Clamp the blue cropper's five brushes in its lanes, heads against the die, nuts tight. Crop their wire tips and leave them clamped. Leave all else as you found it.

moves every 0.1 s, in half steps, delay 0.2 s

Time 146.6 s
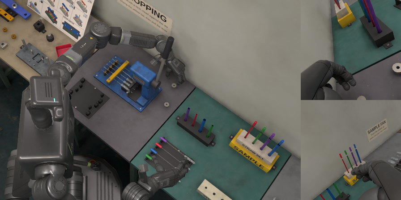C563 R534851369511554583599495490096t515488623i521606624m504606625r487607622l472604602e474878278 L550934502496600491415501552041t515481624i523425626m506425625r490459566l479460559e458865516

L501530499
L500514500
hold
hold
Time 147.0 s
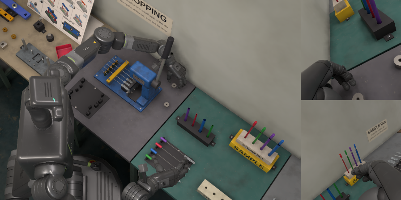C563 R534851369511554583599495490096t515488623i521606624m504606625r487607622l472604602e474878278 L551941502496600491415502552041t515481624i523425626m506425625r490459566l479460559e461868514

hold
L497510500500498500500t500495500i500506500m500505500
L497522500
L499520499i500506500
L499508499t500496500i500506500m500505500
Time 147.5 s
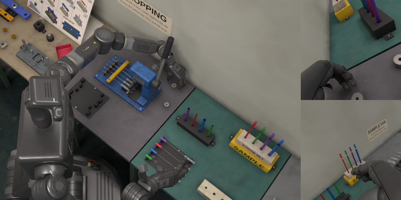C563 R534851369511554583599495490096t515488623i521606624m504606625r487607622l472604602e474878278 L551943502497600491414501551036t515479624i523428626m506428625r490459566l479460559e461869513

Lt500496500i500506500
L499498499t500496500i500506500m500505500
Lt500496500i500506500m500505500
Lt500501500i500501499m500505500
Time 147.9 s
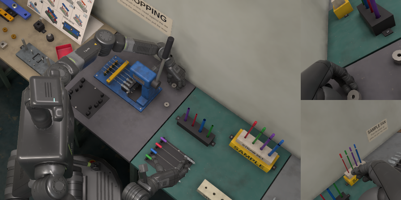C563 R534851369511554583599495490096t515488623i521606624m504606625r487607622l472604602e474878278 L551945502497600491414502551024t515474624i523436626m506433625r490459566l479460559e462870512

Lm500505500
Lt500498499i500503499m501500500
L499496499t500491498i500506499m500501499
L499486499t500487497i499507499m500502498r500500497l500500497
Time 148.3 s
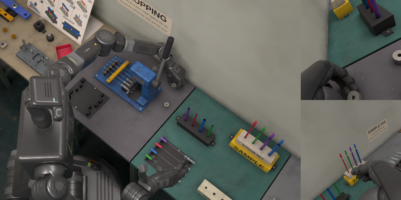C563 R534851369511554583599495490096t515488623i521606624m504606625r487607622l472604602e474878278 L551945502497600491414502551022t515475625i524437625m506438625r490459566l479460559e462870512

L496472499t501491498i499505499
L492454503t502491499i499506499m500503499r500500497
L483442509501498501500t503491498i499506498m500504499r500500497l501499498
L470438516501494504500l501499498
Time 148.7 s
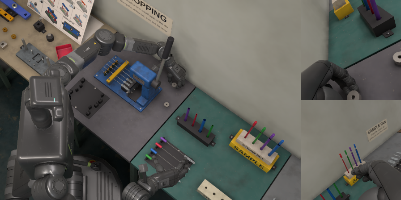C563 R534851369511554583599495490096t515488623i521606624m504606625r487607622l472604602e474878278 L551942502497600491414501551019t514472624i524439626m506437625r490459563l478460557e460868515

L453442524503492506500r500500497l501499498
L431448539503490506500t502490498i499506498r500499497l500500498
L410456549504486507500t502488497i499507498l500500498e418448543
L398468551503484506500t502487497i498508498m499505498r500499497l500500498
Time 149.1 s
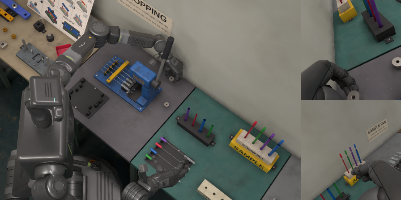C563 R534851369511554583599495490096t515488623i521606624m504606625r487607622l472604602e474878278 L543930507494600493412498548019t515472624i524439626m507438625r490459560l479459554e449860522

L394480550500482503500l500499498
L389492547497480500500r500499498
L387496546497480497500i499509497
L386498542499480496500r499499499
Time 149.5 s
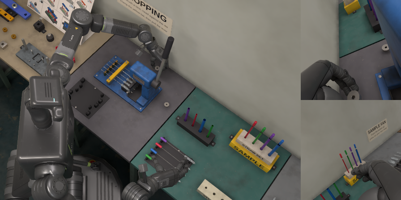C563 R533851369511554583599495490096t515488623i521606624m504606625r487607622l472604602e474878278 L522924518492600494407495536019t515472624i524439626m506438625r490458557l478459552e428849529

L387500535499480493500
L395500526497482494500t501491498i498506498m500502499
L411500519499486496500
L441504512500492497500t502491498
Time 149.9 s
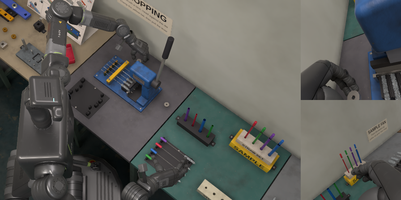C563 R533851369511554583599495490096t515488623i521606624m504606625r487607622l472604602e474878278 L498925527498600491402500522018t515472624i524439626m506438625r490457556l478458551e408838529

L469510506500496497500i499507498
L492508500
L499502499
L501498499500500503500
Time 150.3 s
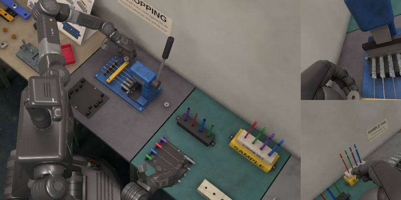C563 R533851369511554583599495490096t515488623i521606624m504606625r487607622l472604602e474878278 L487926529501600491401502517019t515472624i524439626m506438625r489457556l478458551e402834527

hold
hold
hold
hold
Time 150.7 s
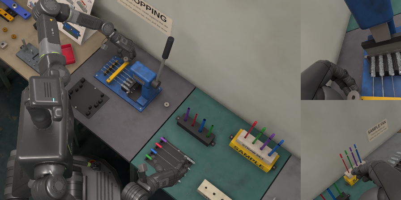C563 R533851369511554583599495490096t515488623i521606624m504606625r487607622l472604602e474878278 L487926529500600491401501517019t515472624i524439626m506438625r489457556l478458551e402834527

hold
L503498497
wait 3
L501498496
L503502497499500499500
L503506497
L503508500
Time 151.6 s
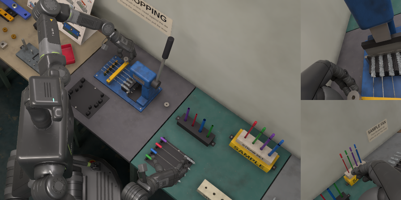C563 R533851369511554583599495490096t515488623i521606624m504606625r487607622l472604602e474878278 L488926529500600491401501517019t515472624i524439626m506438625r489457556l478458551e403835527

L501508499
L501508499
L500508497
L500508497
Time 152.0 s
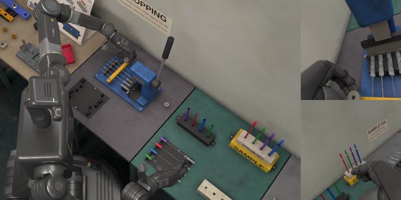C563 R533851369511554583599495490096t515488623i521606624m504606625r487607622l472604602e474878278 L488929529500599490401502517019t515472624i524439626m506438625r489457556l478458551e404836528

L501506499
L501504499
L501502499
hold
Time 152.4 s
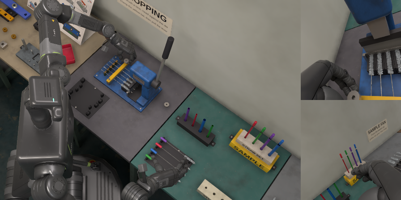C563 R533851369511554583599495490096t515488623i521606624m504606625r487607622l472604602e474878278 L488931529500599490401502516019t515472624i524439626m506438625r489457556l478458551e404837528

hold
L499500496511500503500t501495499i499504499m500501500
L497500494521500501500t500501500i500501500m500501500
L486500494517500500500i500499500m500499500
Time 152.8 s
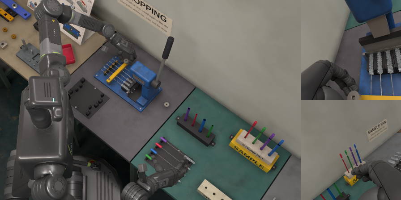C563 R533851369511554583599495490096t515488623i521606624m504606625r487607622l472604602e474878278 L488931529500600493401501517019t515473624i524439626m506438625r489457556l478458551e404836528

L477502492t500502500i500498500m500498500
L474504475t500503500i500499499m500499499
L483502458t500503500i499499499m500501499
L511502469t500503500i500493500m500502498r500500503l501502502
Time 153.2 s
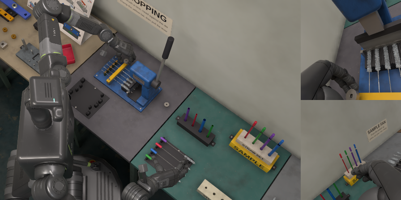C563 R534851369511554583599495490096t515488623i521606624m504606625r487607622l472604602e474878278 L486931527501600500401501517027t515475624i524436626m506429627r489457556l478458551e403832527

L538500496t500501500i500494500r500501504l501503503
L540498520m500498500r500502507l500502505
L523498534
L512498542r500500504l500500502
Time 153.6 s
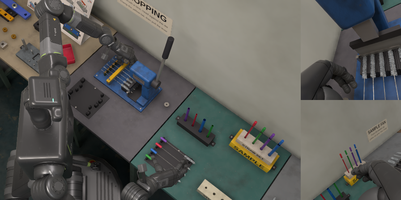C563 R533851369511554583599495490096t515488623i521606624m504606625r487607622l472604602e474878278 L490931525500600500401500517031t515477624i524430625m506431625r490459560l478461554e407834528

L506498545t496496499r500500502l501500502
L486498537t495492499r500500502
L463500520t497493499l501500502
L463498486t500499500r500500502
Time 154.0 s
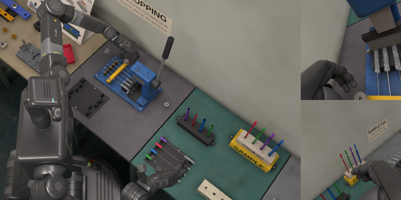C563 R533851369511554583599495490096t515488623i521606624m504606625r487607622l472604602e474878278 L490931533500600500401500517032t515477624i524430625m506430625r490459564l479461558e407836528

L479496453l500500502
L485498435l500500501
L491500441i500506499
L515500462m501505499
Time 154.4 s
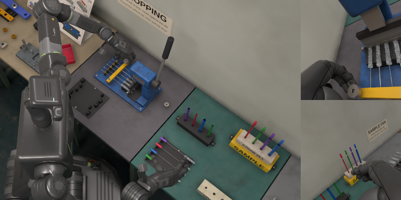C563 R533851369511554583599495490096t515488623i521606624m504606625r487607622l472604602e474878278 L485931528501600501401501516034t515476624i524428626m505426626r490459566l478461560e404831527

L542498497i500501500m501504499
L541500521i500499500m501501500
L521500535
L510498541
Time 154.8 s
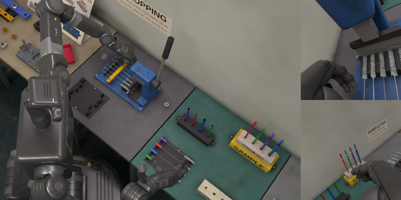C563 R533851369511554583599495490096t515488623i521606624m504606625r487607622l472604602e474878278 L490932525500600500401500517031t516476624i524431625m507431625r490459566l478461560e408833528

L506496545t495497500
L486498537t495493499
L465500521
L465498487t500499500
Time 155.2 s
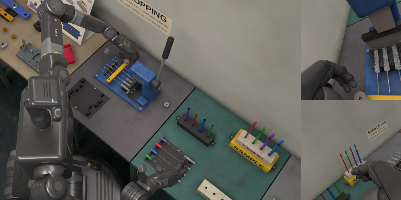C563 R533851369511554583599495490096t515488623i521606624m504606625r487607622l472604602e474878278 L490931533500600500401500517032t515477625i524430625m507430625r490459566l478461560e407835528

L480496452
L485498435
L490500439i500505500
L515500465i500502500m500504499
